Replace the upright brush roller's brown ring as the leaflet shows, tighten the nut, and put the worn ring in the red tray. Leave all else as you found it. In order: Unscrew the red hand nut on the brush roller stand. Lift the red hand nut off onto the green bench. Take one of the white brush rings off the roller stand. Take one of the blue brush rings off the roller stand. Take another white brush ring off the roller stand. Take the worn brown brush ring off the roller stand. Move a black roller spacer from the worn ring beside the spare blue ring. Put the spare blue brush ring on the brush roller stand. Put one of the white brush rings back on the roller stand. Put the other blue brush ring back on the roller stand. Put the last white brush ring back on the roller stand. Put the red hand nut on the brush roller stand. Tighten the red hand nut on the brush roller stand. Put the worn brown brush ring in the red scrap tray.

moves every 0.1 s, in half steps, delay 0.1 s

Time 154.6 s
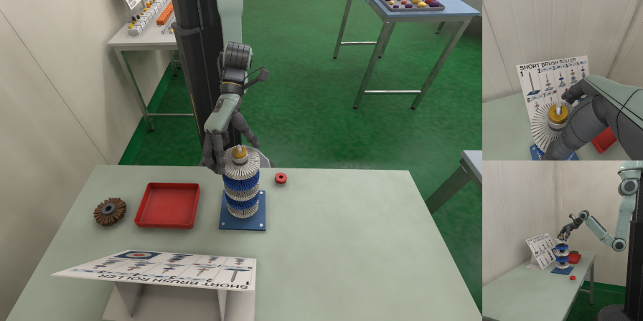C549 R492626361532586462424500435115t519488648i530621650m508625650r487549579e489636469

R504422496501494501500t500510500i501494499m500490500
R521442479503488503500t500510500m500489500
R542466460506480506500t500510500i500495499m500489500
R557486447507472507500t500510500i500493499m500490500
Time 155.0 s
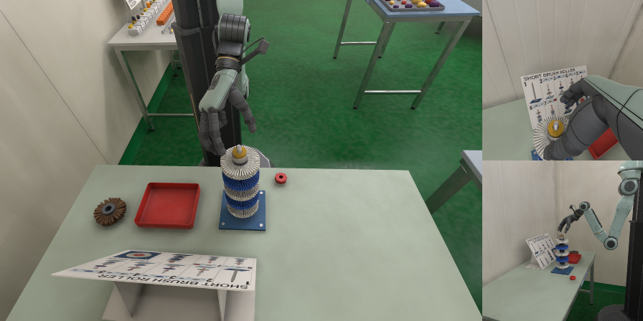C549 R493610360533587463426500432092t519501649i531612651m508613650r487549579e490633453

R566496447507468507500t500511500i500491500m500490500
R570498457507466507500t500503500i500490500m500495500
R574498478506466509500t500502500i500495500m500495500
R576498501504466507500t500502500i500496500m500496500
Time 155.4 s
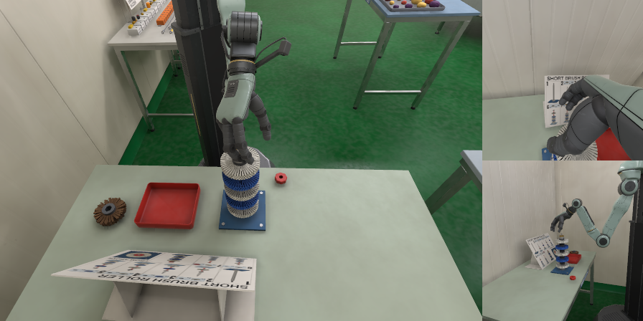C549 R507608350535591477444500417070t519512649i531601650m508601650r487549579e494628440

R579500524503466509500t500507500m500496500r500500499
R577504539504466510500t500499500i500499500m500499500r500500501
R567512543503466509500t500499500m500499500r500500501
R553524543503466509500t500499500m501500500
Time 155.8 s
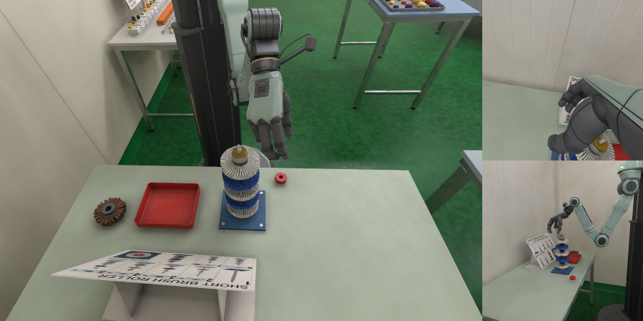C549 R524609354532594489467500405062t519516649i531597650m508597650r487549579e499627438

R538542539503466509500
R524556536501466510500
R509572533501466510500
R500582531500466508500m499500500
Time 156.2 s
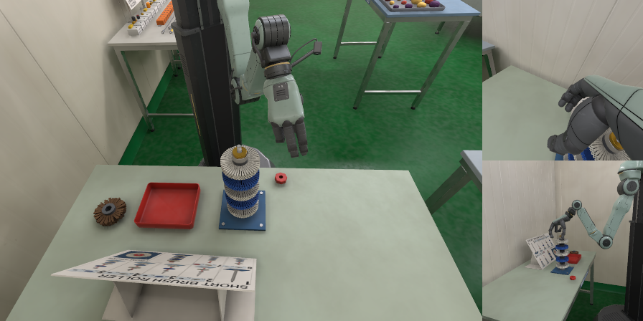C549 R533617363526597498493500400064t519515649i531598650m509597650r487549580e499631446

R493586530500466508500
R490588530498466510500
R491590528498468510500
R493590530497468508500
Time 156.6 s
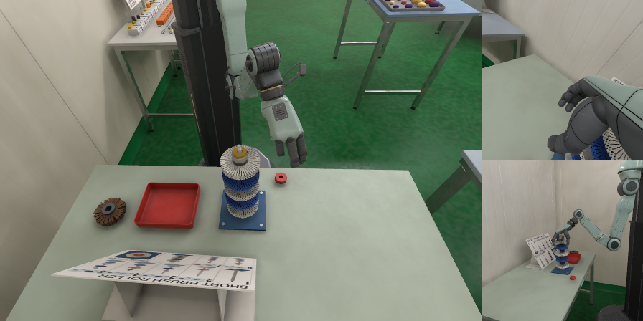C549 R532636370518598504520500402064t519515649i531598650m508597650r487549580e493635461

R493588530496466510500
R491590531496466510500
R491590531494466508500
R491588531494468508500
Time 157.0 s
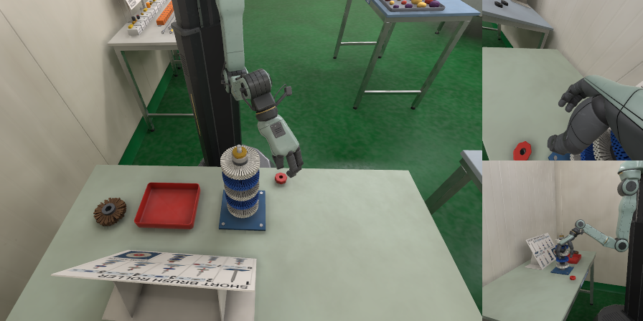C549 R530656377509599505545500411064t519515649i531598650m508597650r487549580e489637475

R491586531494468508500
R491582528493470507500
R493566521494476506500
R496544515497484503500
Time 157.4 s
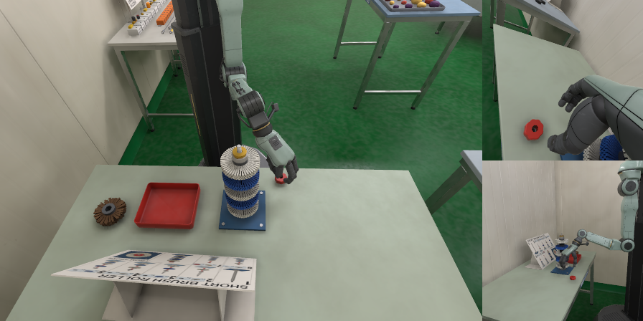C549 R527676383502600501566500424064t519515649i531598650m508597650r487549580e487637485

R498522507499492501500
hold
hold
hold
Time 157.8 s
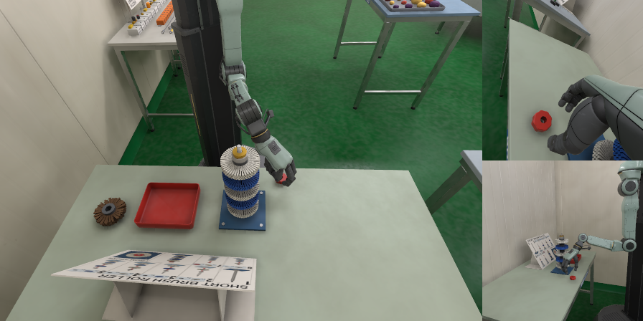C549 R527682385500600500571500430064t519515649i531598650m508597650r487549580e487637487

R510514510t500503500i500497500m500497500
R520530520t500506499m500497499r500500499
R519536523t500501500i500499500m500499500
R517536517t500502500i500497500m500498500
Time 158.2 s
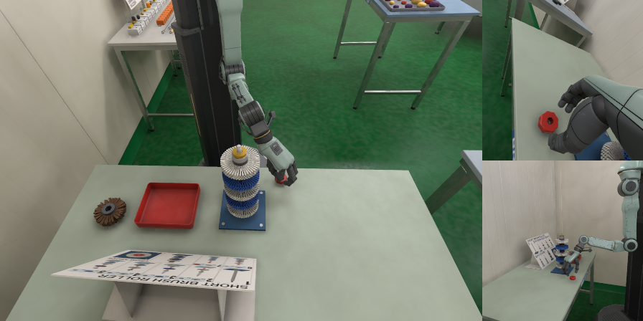C549 R529686388500600500571500430057t520519649i531595650m508595650r487549580e486637489

R510534510t500504500i500494500m500495500
R503526503t500508500i500491500m500491500r500500501
R500514500t500510500i500494500m500490500
Rt500504500i500494500m500495500
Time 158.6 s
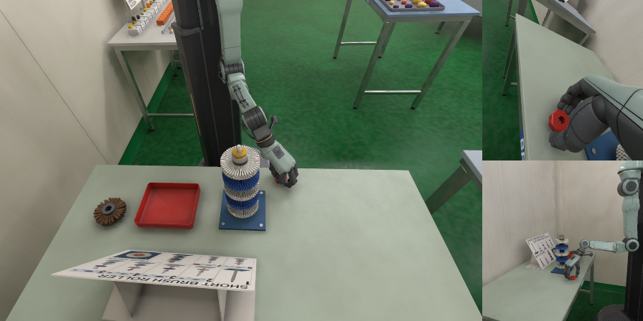C549 R531693390500600500571500430045t520524649i531588650m508588650r487549580e486636491

Rt500499500i500498500m500499500
Rt501513497i499492498m500493497r500500498
Rt502528492i499487496m500487495r500500496
Rt503534490i498484496m500485495
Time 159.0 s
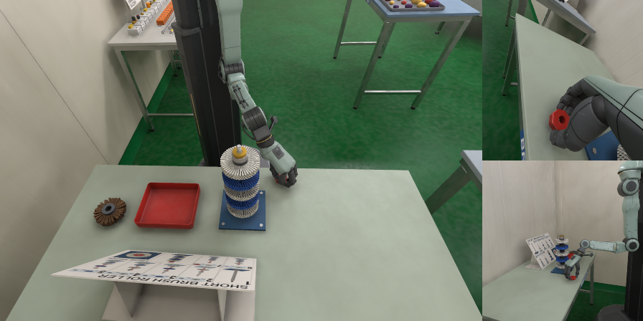C549 R531693390500600500571500430039t520526648i531585650m508584649r487549579e486636491

R500500500t503532490i498485496r500500496
Rt503531491i498484496m499485495r500500497
Rt502528492i498485496r500500497
R500492500t502526493i499485497m500487496r500501497e500494500
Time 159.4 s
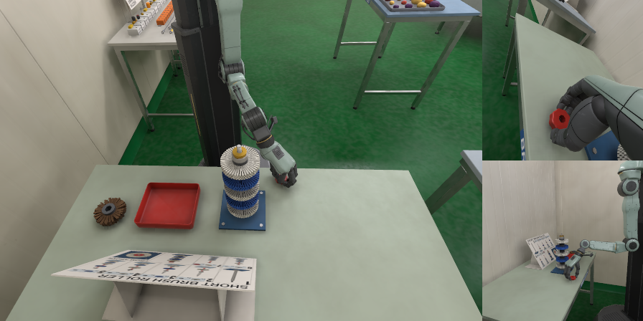C549 R531693390500600500571500430038t520528648i531585650m508584649r487549574e486636491

R500482500t502524494i499487498m500488497r500501497e500482500
R500470500t502523495i499488498m500489497r500501497e500468500
R500460500t501521495i498489497m500490497r500501497e500460500
R500450500t501518496i498490498m500491497r500501497e500458500
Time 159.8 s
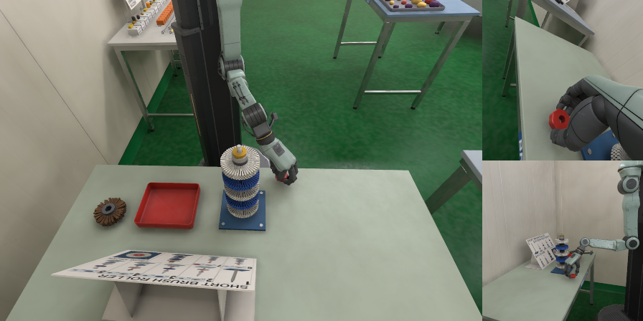C549 R531688390500600500571500430038t520527648i531585650m508584650r487550570e485633491

R500448500t501517496i499491498m500492497r500501498e500460500
R500454500t501516496r500501499e500460500
R500460500t501516497e500460500
R500460500t501518497e500460500
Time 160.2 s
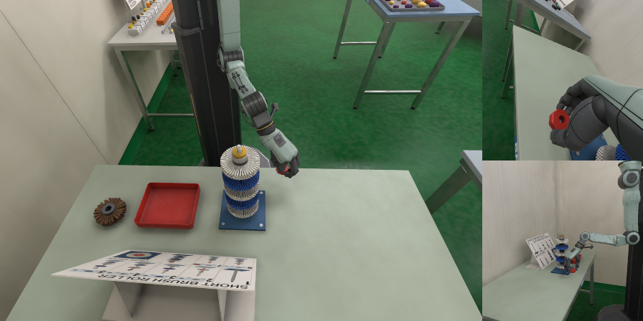C549 R531677390500600500571500430039t520527648i531585650m508584649r487551568e485623491

R500460500t502520496i499490498m500491498e500460500
R500458500e500460500
R500460500e500460500
R500462500t502519496m499491497e500460500
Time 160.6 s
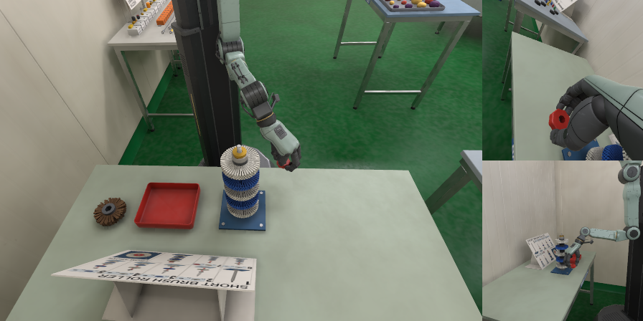C549 R531668390500600500571500430039t520527649i531585650m508584650r487552568e485614491

R500460500t501518496i498491498e500460500
R500460500e500460500
R500460500t501517496m500492497e500460500
R500460500e500460500
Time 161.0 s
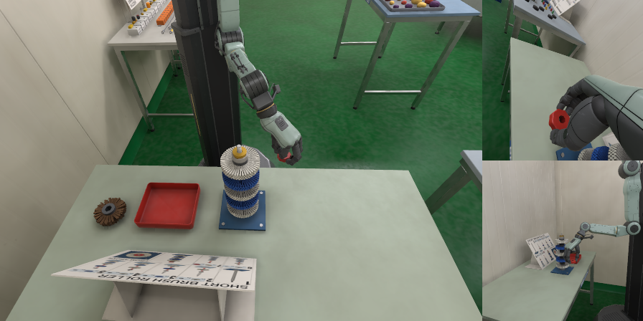C549 R531659390500600500571500430039t520527649i530585650m508584650r487552568e485606491

R500466500e500460500
R500478500t501518496e500464500
R500490500t501519496i499490498m500491498e500480500
hold
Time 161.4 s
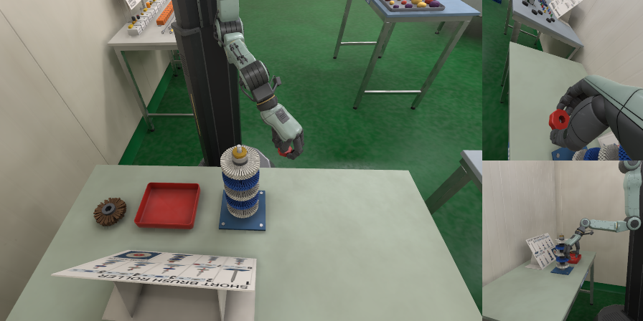C549 R531653390500600500571500430039t520527649i530585650m508584649r487552567e485597491

hold
hold
hold
R489480491t501517496i499491498m500492497
R476458478
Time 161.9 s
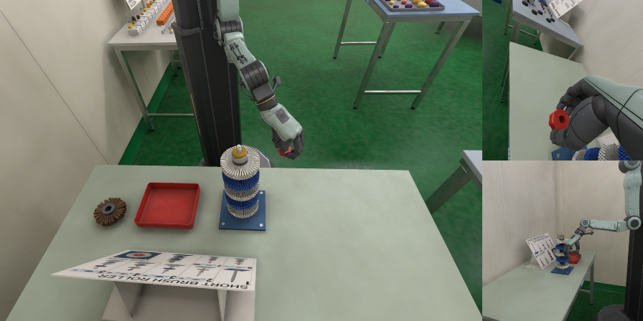C549 R531653390500600500571500430039t520527649i531585650m508584650r487552568e485596491

R464440468
R454426461
R451420455t501519496
R451418455i499490498m500491497
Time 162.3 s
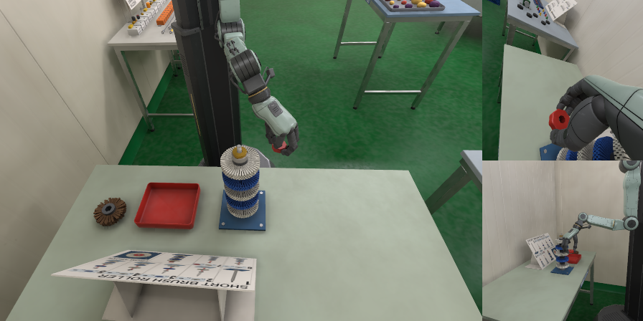C549 R524641384500600500571499430039t520526648i531585650m508584650r487552568e487597486

R450416457
R450418457
R448420455
R445424453
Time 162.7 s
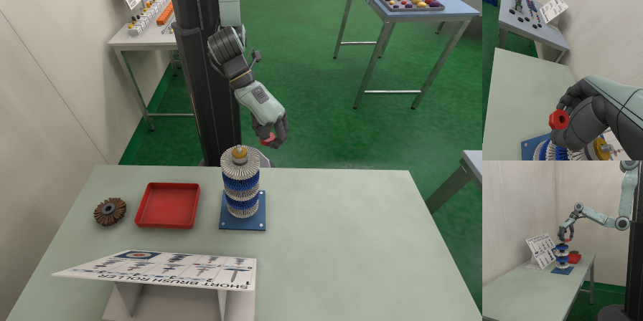C549 R513623374501600500571499430039t520526649i531584650m508584650r487552568e488597472

R441438448
R437456444
R445474453
R459490467
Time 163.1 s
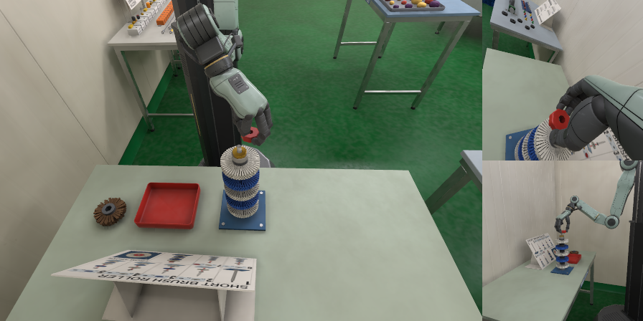C549 R499609363500600500571500430039t520526649i531584650m508584650r487552568e485594455

R479498484
R496498496
hold
hold
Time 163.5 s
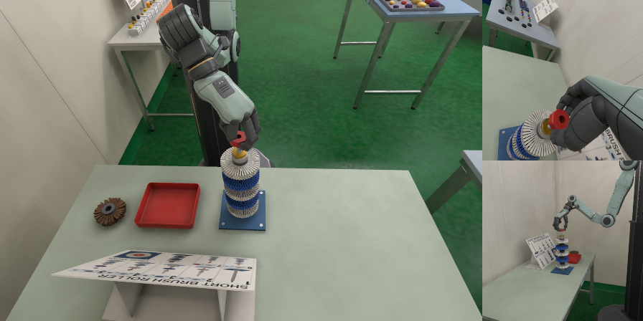C549 R494608358500600500571500430039t520526649i531584650m508584650r487552568e482592450

R500510500
R499520499
R500522500
R500518500
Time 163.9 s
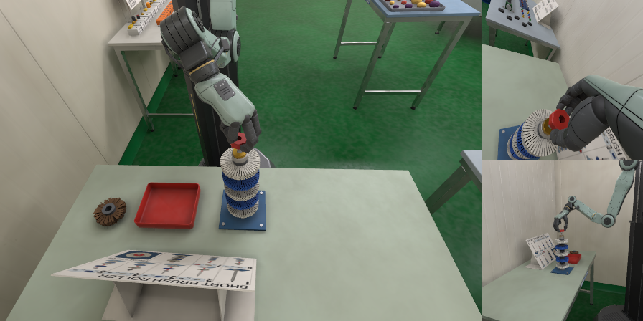C549 R494610358500600500571500430039t520526649i531584650m508584650r487552568e483592451

R500516500
R500514500500504500500
R500510500500532500500
R500502500499564501500
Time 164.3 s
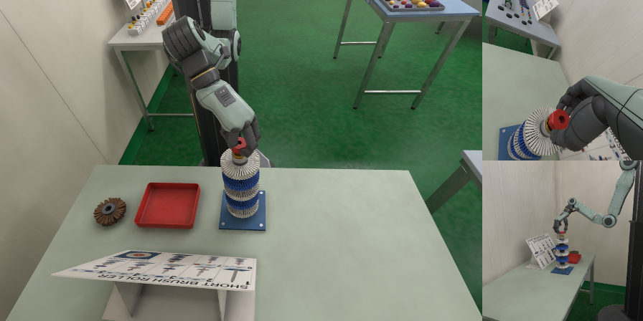C549 R494614358500600500570500429039t520526649i531584650m508584650r487552568e483593453

R500502500499576501500
R500502500499574501500
R500502500499572501500t502518496i499491498m499492498
R500502500500572500500
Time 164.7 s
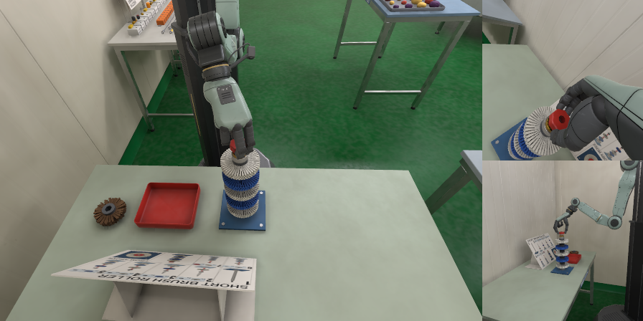C549 R494614359500600500525500403039t519526649i531584650m508584649r487552568e487595463

R500502500500570500500
R500502500499568501500
R500502500499570501500
R500502500500572500500
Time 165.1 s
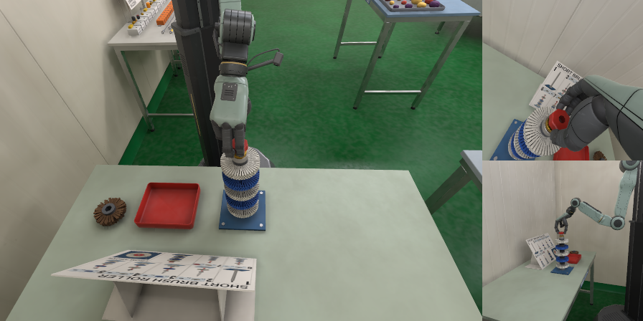C549 R494614359500600500472500404039t520526649i531584650m508584650r487552568e490596465

R500502500501574501500
R500502500501578501500
R501502501501584501500
R501502501501580501500
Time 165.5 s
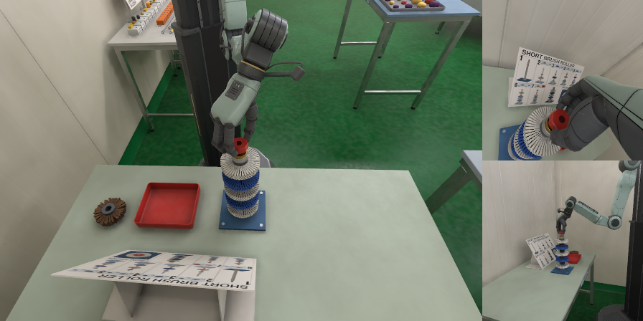C549 R494614359500600499424500435039t520526649i531584650m508584650r487552568e494594457

R500498500503550500500
R500494500
hold
R501494501500500500500
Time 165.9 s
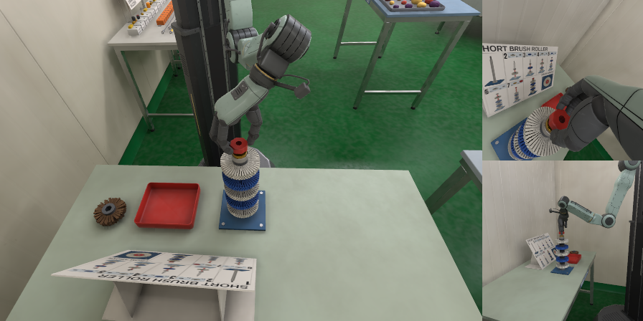C549 R494614359500600500405500469039t520526648i531584650m508584650r487552568e498591448

hold
hold
R500498500t501509499i499495499m500496499
R501500499t501500500i501500500m500499500
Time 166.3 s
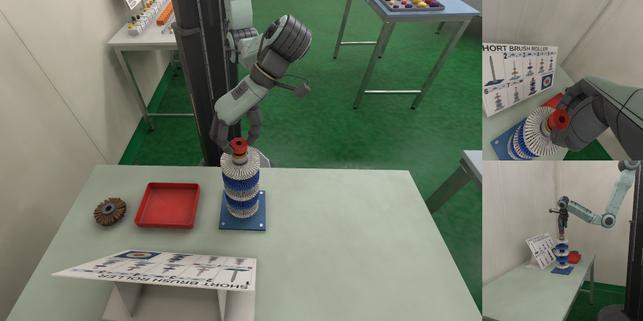C549 R494614359500600500405500469039t520527648i531585650m508584650r487552568e498591448

R501500499t500499500i500501500m500501500
R501502499500494500500i500501500
R500502500500462500500m500501500
R500502500500428500500t500499500i500501500m500501500
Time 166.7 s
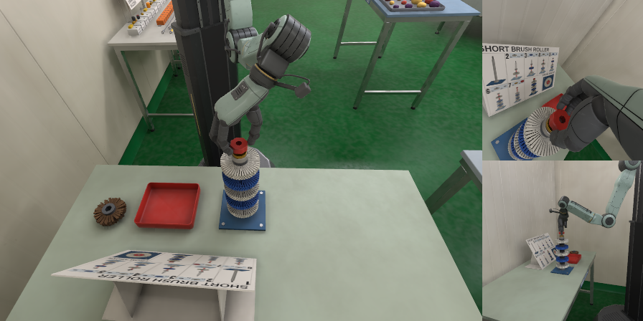C549 R494614358500600500407500463042t520525649i532586650m508586650r487552568e498591448

R500500503500416500500t500495500i500505500m500505500r500500501
R499498504499418499500t500493500i500507500m500508499r500498505
R499500501499422499500t500495500i499505500r500497508
R500502500499426499500t500498500m501502500r500497508
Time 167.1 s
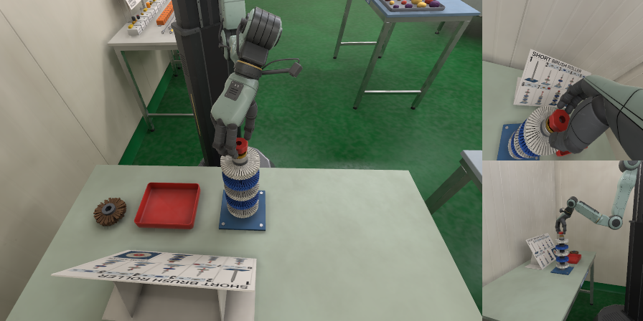C549 R494614359500600501446501416054t520519649i531592650m508593650r487550571e493595460

R500502500499428499500r500499506
R500500500499430499500r500500504
R499500501499430499500
R499500501499430499500t500501500
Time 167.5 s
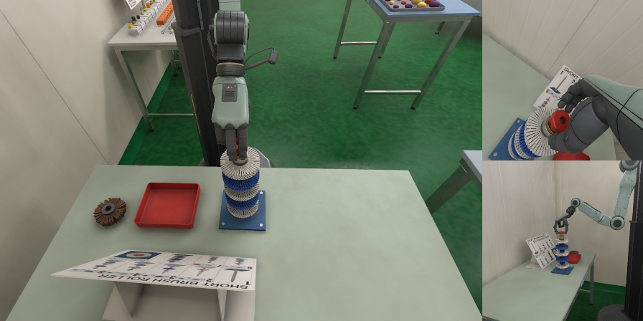C549 R494614359500600501498501400056t519518649i531593650m509593650r487548579e489596465

R499500499500428500500
R499500499500428500500
R499500499500426497500
R500500500501422499500
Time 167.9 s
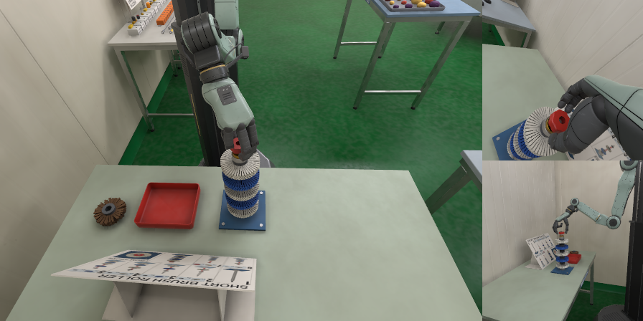C549 R494614359499600500551500414055t520519649i531593650m509593650r487548579e486595460

R500500500501418499500i500499500m500499500
R500500500501412499500t500504500i500495500m500495500
R499500501501408499500t500508500i500494500m500492500
R500498500501432499500t500510500i500494500m500495500
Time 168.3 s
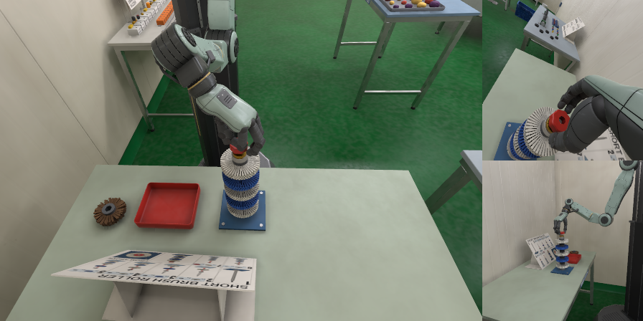C549 R494614359500600499593500462050t520521649i531590650m509590650r487548579e481591446

R499498499501470499500t500504500i500494500m500495500
Rt500503499i500497499m500498499
Rt501515497i499493498m499493498r500500497
R501500501501500501500t502526493i499488497m499489496r500500496
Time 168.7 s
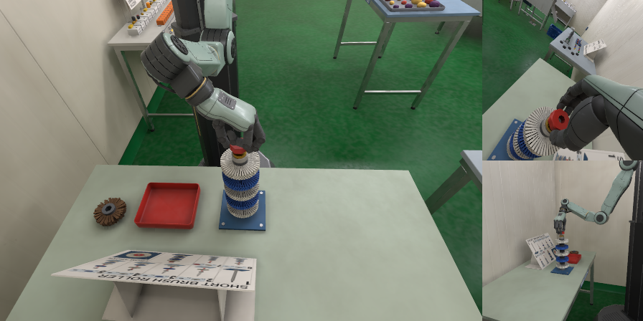C549 R494614358501600500599499484041t520525649i531585650m508585650r487548579e479587437

Rt503529492i499486497m499488496
R501500501500508500500t503530492i499484497m500486496r500500497
R501500501500544500500t503528492m500487496r500500497
R501500501500578500500t503526493i498486496m500488496r500500497
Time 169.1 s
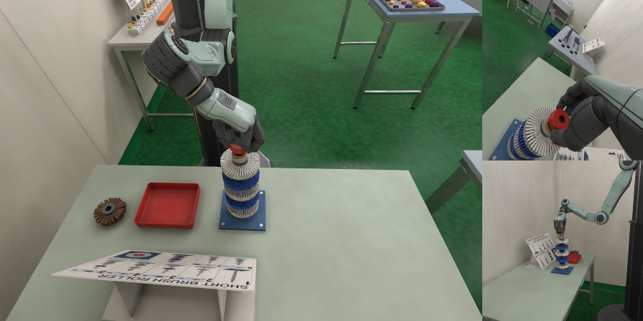C549 R494614358500600500597500477038t519527648i531584650m508583649r487548574e479587438

R503500503500588500500t503523494i498488497m499490497r500501497
R503500503499588501500t503520496i498490498m499492498r500501497
R501500501499584501500t504518496i499491498m500493498r500501497
R501500501500578500500i499492498r500501497
